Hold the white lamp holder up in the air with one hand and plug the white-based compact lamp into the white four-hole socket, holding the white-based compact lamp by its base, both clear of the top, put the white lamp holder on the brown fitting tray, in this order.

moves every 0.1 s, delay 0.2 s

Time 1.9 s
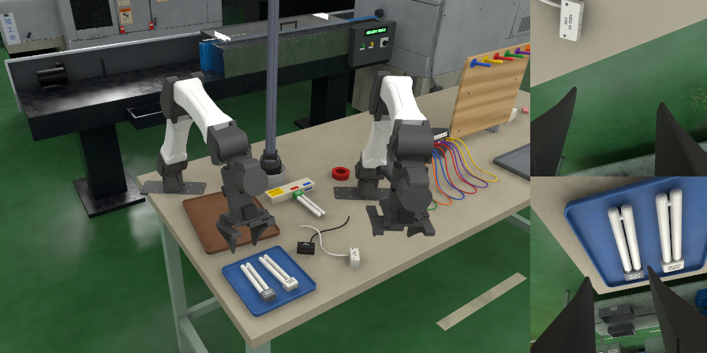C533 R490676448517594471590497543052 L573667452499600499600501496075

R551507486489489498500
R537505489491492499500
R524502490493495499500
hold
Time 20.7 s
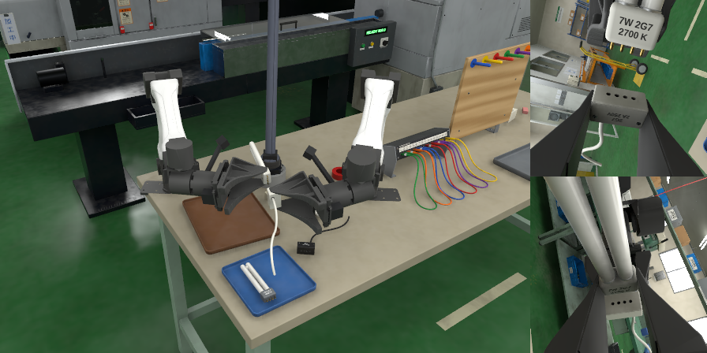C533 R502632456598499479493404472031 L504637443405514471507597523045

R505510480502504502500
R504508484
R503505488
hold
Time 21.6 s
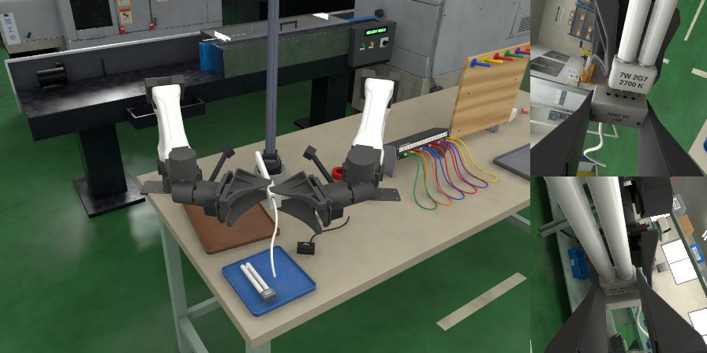C533 R504636449597501475493405470031 L504637443405514471507597523045

R500500497
R500500497
R500499498
R500498498
hold
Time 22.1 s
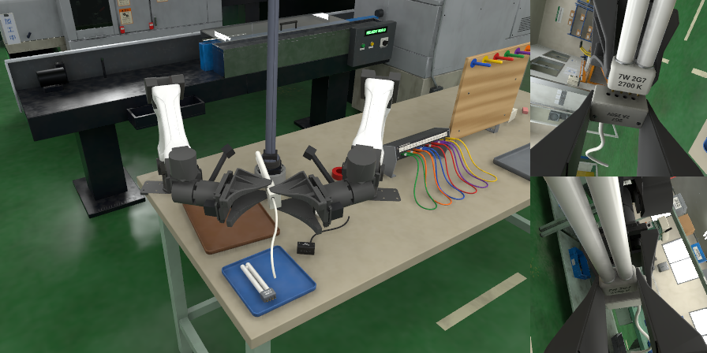C533 R504635449597501475494405470031 L504637443405514471507597523045

hold
R501498498
R501497498
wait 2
R501500496
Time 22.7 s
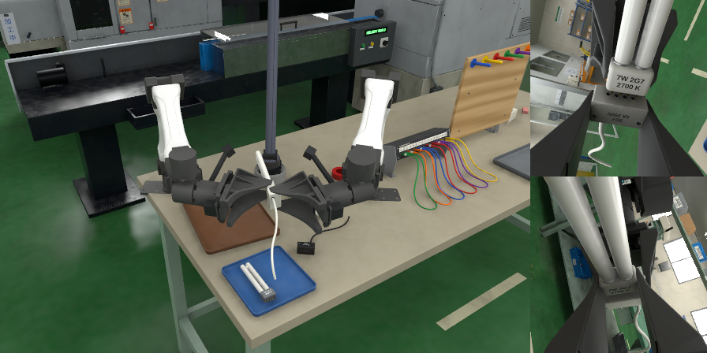C533 R504635449597502475494405469031 L504637443405514471507597523045

R501501494
R501502491500503500500 L500495505499503502500
R500503488501505500500 L499495509499505502500
R499504486501507500500 L499494514500507503500
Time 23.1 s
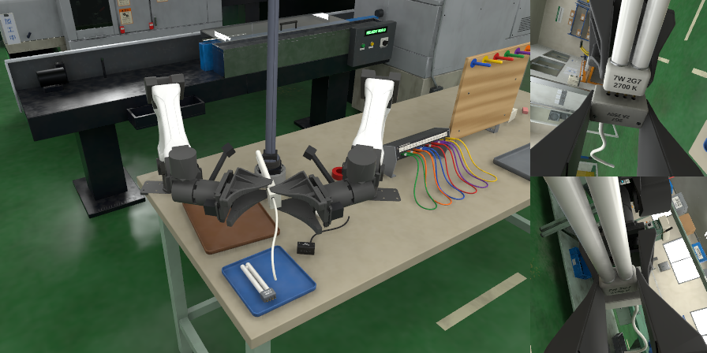C533 R504635448597502475494405469031 L504637443405513471506597523045

R499504484502508501500 L498493517500509503500
R499503484 L498492517
L498491517499509503500
hold
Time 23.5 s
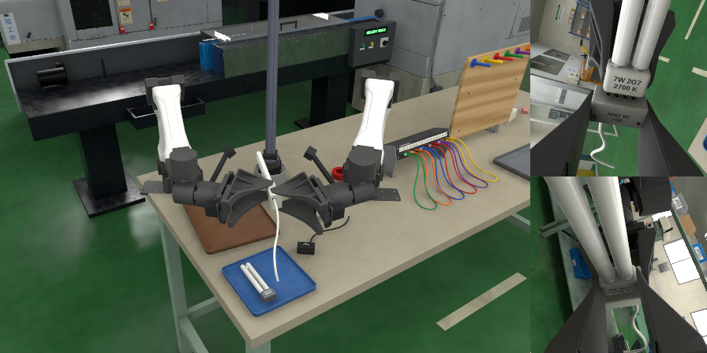C533 R505635447597502475494405469031 L504638443405513471506597524045

hold
hold
hold
R496506475503514501500 L497491527500515504500
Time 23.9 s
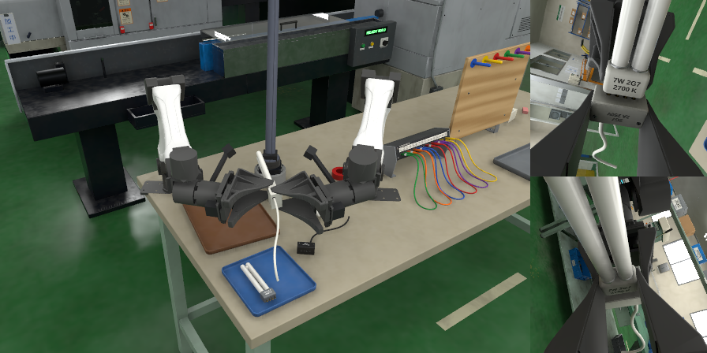C533 R505635447597502475494405470031 L504637443405513471506597523045

R494509466505520502500 L496488538500521505500
R491512456506525502500 L496485548500527506500
R487515447507531503500 L496481558500533507500
R483518438508537504500 L497479568500539509500
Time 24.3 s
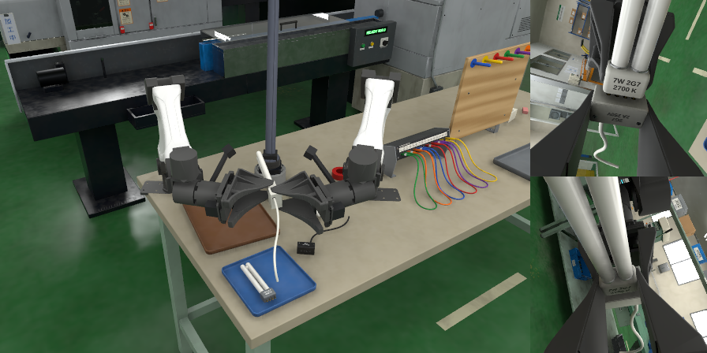C533 R505635447597502475494405469031 L504637443405513471506597523045

R480521431508541504500 L499477576500543510500
R480521430508542505500 L500477576500544510500
R481520432508540504500 L500478574500542509500
R485517442507535504500 L500481562499536508500
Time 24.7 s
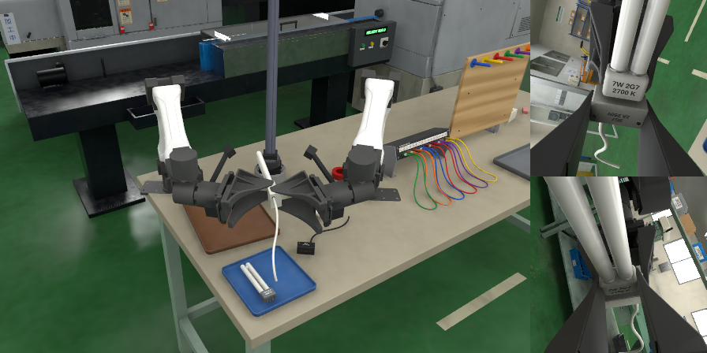C533 R504635446596502473493405468031 L503637445404512474506597524045

R489514452505528503500 L499484550499529507500
R492510462504522502500 L499487538498523505500
R495506472503516502500 L500490527498516504500
R497503482502510501500 L501492516498510503500
R498500492500505501500 L502495505498504501500
R500498502499499500500 L504497495498498500500
R501496512498494500500 L506500486498493499500
R501496515498492500500 L506500484498491499500
L504501486
R500499507499496500500 L502499493498496499500
R499501500500500500500 L501497500498500500500
R499501499500501500500 L500496502498501501500
hold
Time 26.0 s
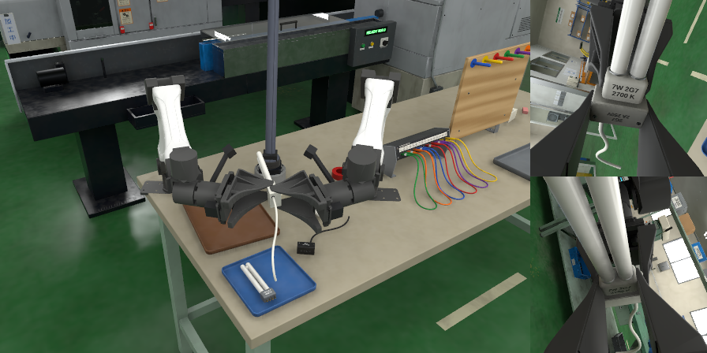C533 R505635447597501475493405469031 L504637443405513471506597524045

hold
R499500500500500500515
hold
hold
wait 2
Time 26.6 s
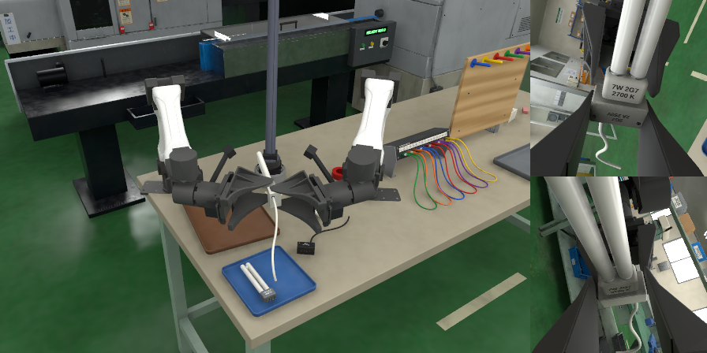C533 R504635447597501475493405469046 L504637443405513471506597524045

R495497502498499500500
R488496504497498499500 L501497500
R479496504
R472497505 L500498500498500500500
R464497507497498500500 L499500502499500499500
R460497509 L497502504500499497500
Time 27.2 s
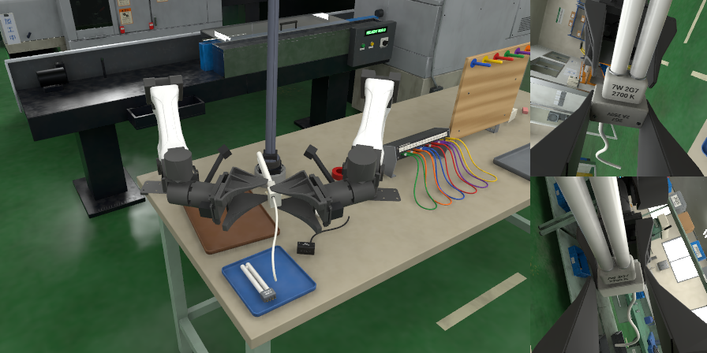C533 R501635447597501474493405470046 L504637443405513471506597524045

R462498511 L496506507502498494500
R467499512 L495512511504497489500
R477499512 L493521517507497484500
R487499510 L492529523509496479500
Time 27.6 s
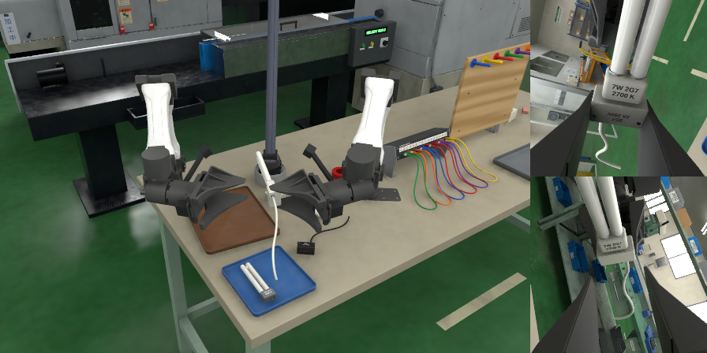C533 R489635447596501473493405470046 L503637445405515471508597524045

R494498508 L493534527510496476500
L494538529511495473500
L496540530512494472500
L497540530513494471500
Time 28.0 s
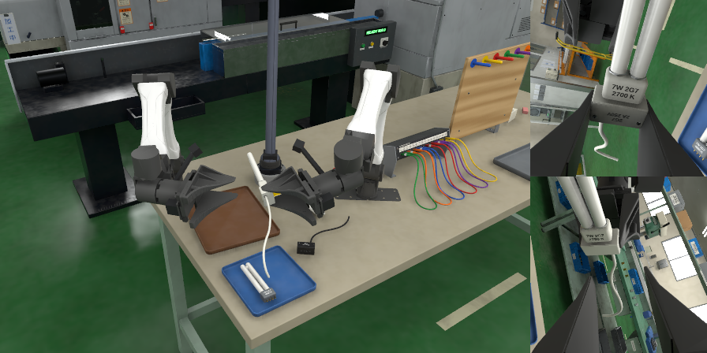C533 R484635449597501475493405470046 L500642451409530471522593529045

L498539530514493471500
L499538530514492471500
L501539530514492471500
L502540530514492471500
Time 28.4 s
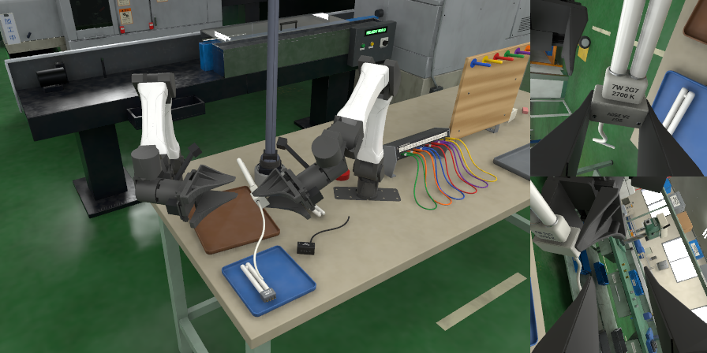C533 R484635449597501475493405470046 L496650460420554473542582539045

L502538530514492471500
L502537529513491471500
L503535530512491471500
L504534531512491471500
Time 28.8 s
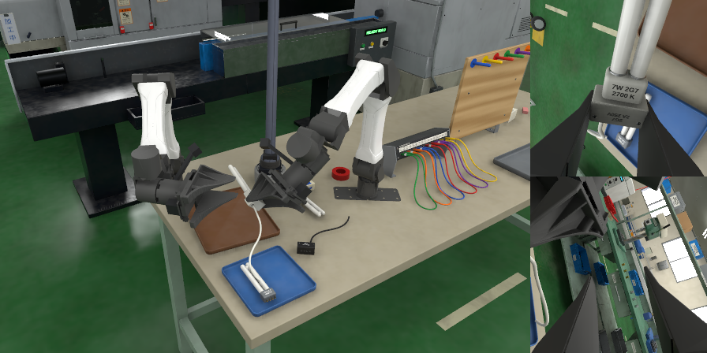C533 R484635449597501475493405470046 L494659469437574477559565548045

L504533531511491471500
L505532530511492471500
L505531530510492471500
L505530530510492471500
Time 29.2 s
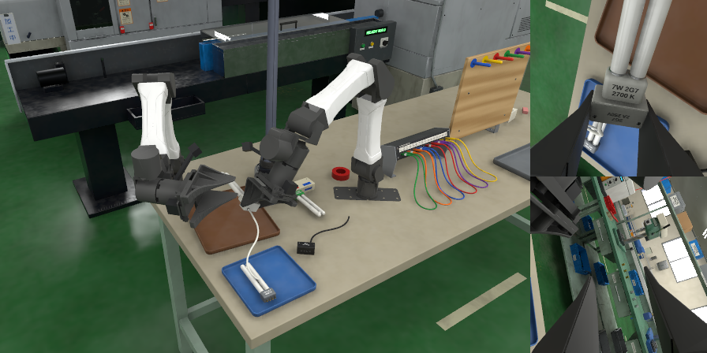C533 R484635449597501475493405470046 L491668479458589483570544556045

L505529530510492471500
L505528530510492472500
L507525529509492474500
L508521527508493476500
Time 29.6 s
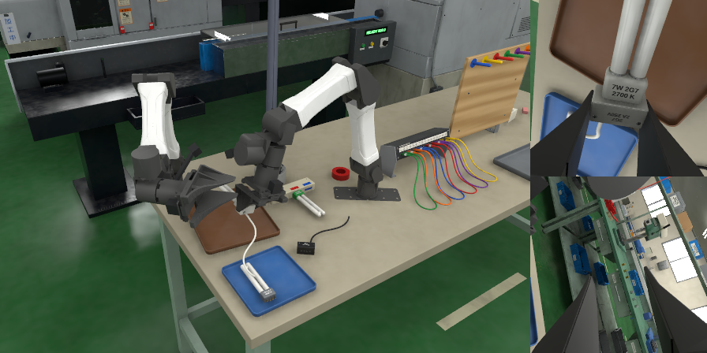C533 R484635449597501475493405470046 L489676487481598489576521561045

L509516521506493480500
L508511515505494485500
hold
hold
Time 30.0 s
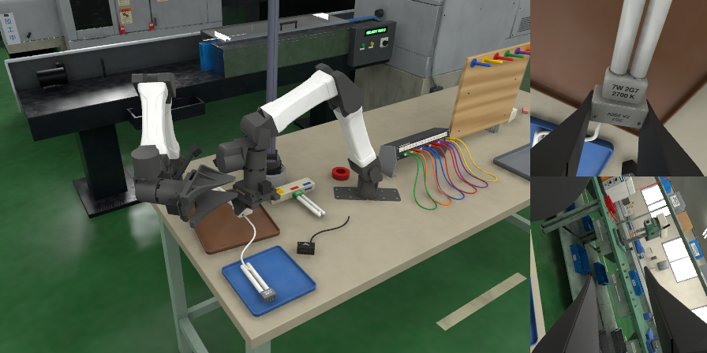C533 R484635449597501475493405470046 L488682494502600496576501565045

L505501502501498496500
hold
hold
L498505501500499500500
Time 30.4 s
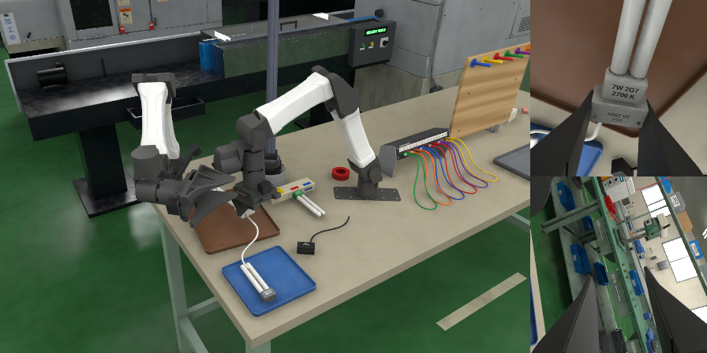C533 R484635449597501475493405470046 L490683496508600498574495567045

L494510502501499502500
L493518504
L491524505502499503500
L491524505
L491522504
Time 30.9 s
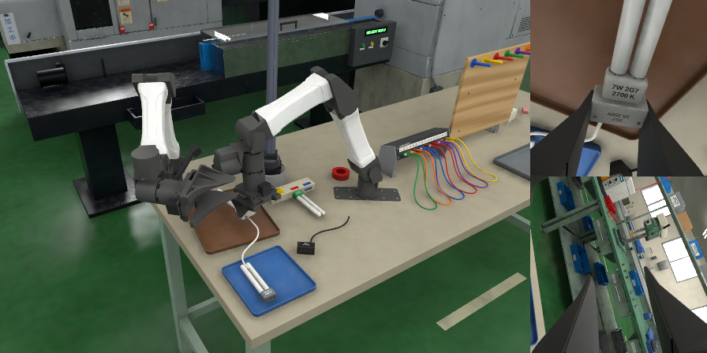C533 R484635449597501475493405470046 L490685497509600499574494567045

L492516502
L492511500
L493506499500499502500
hold
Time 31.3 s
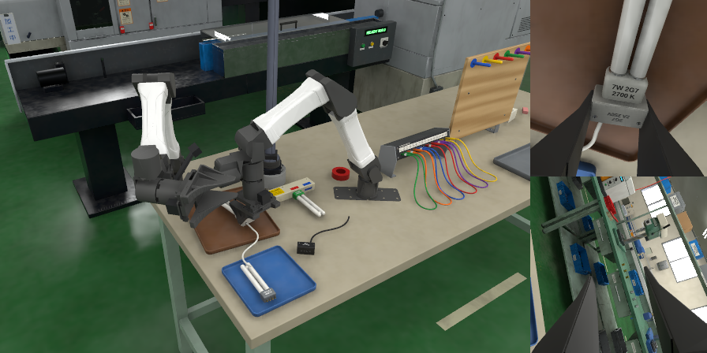C533 R484635449597501475493405470046 L489692498508600501574494567045

L495503500
hold
L495502500500499502520
hold
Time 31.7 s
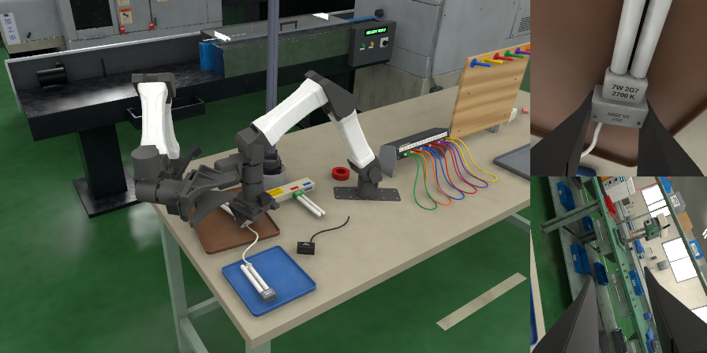C533 R484635449597501475493405470046 L489693498508600501574494567045

hold
hold
hold
L500498501501499500500
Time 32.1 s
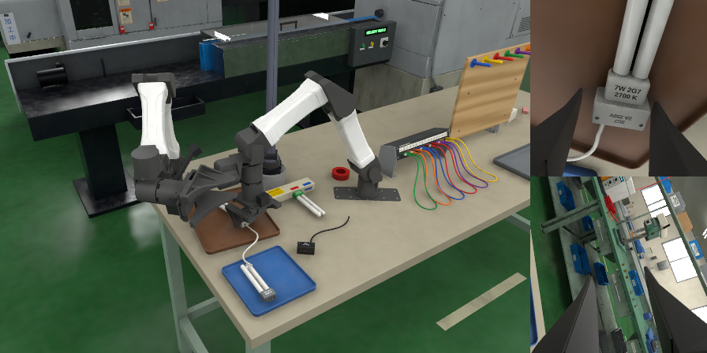C533 R484635449597501475493405470046 L488693498507600500574495567065

L502492502
L502484503
L502474503
L501462504
L502455505502499499500
L504454506
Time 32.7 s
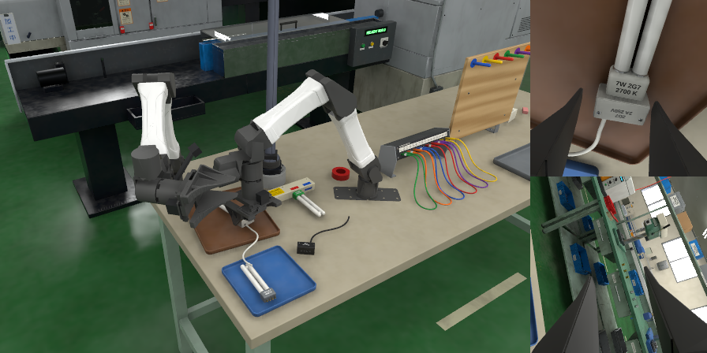C533 R484635449597501475493405470046 L488690498506600500574496567065

L508457507
L510467508
L510477508
L509487507503499496500
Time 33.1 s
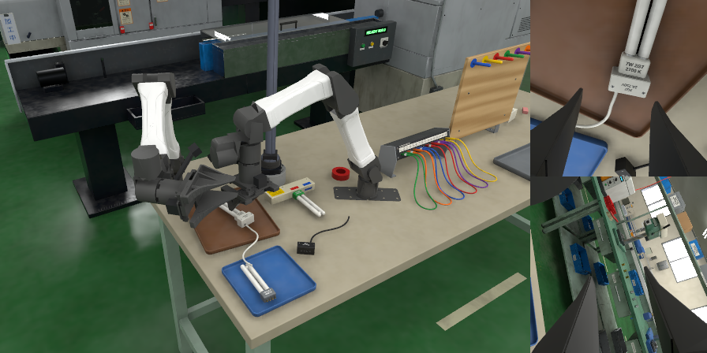C533 R484635449597501475493405470046 L486677497503600499574498567065

L507493506
hold
hold
hold
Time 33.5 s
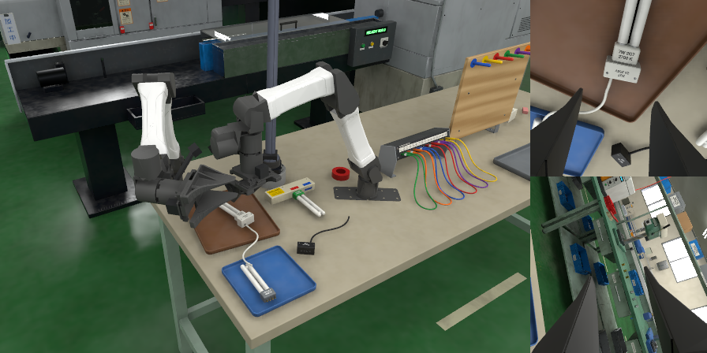C533 R484635449597501475493405470046 L488671498506600500574495567065

hold
hold
hold
hold
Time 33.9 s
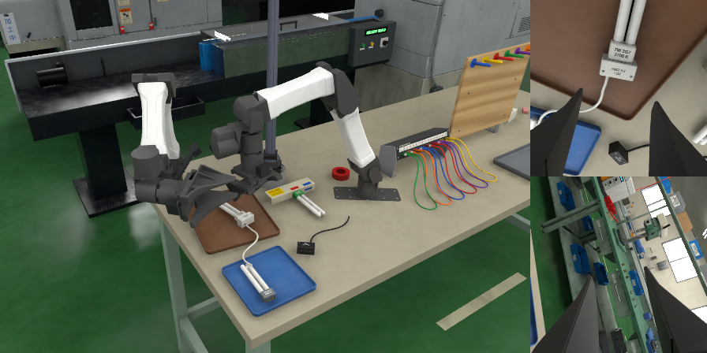C533 R484635449597501475493405470046 L488671499507600501574494567065

hold
hold
hold
hold
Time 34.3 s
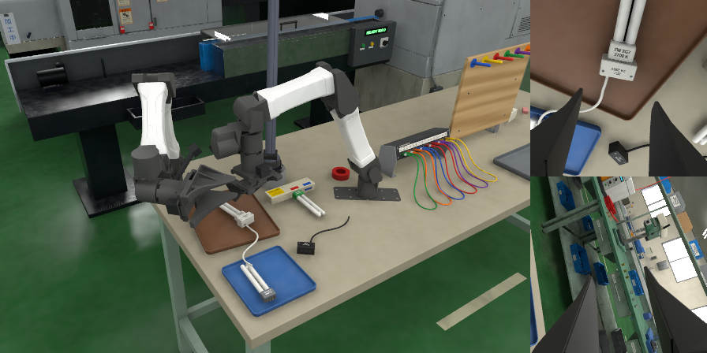C533 R484635449597501475493405470046 L488671499507600501574494567065

hold
hold
hold
hold
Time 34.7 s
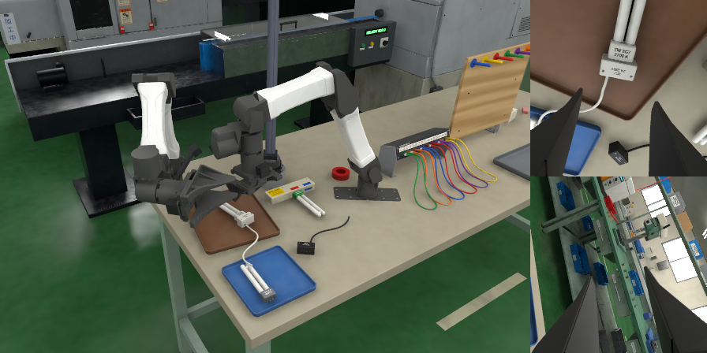C533 R484635449597501475493405470046 L488671499507600501574494567065

done
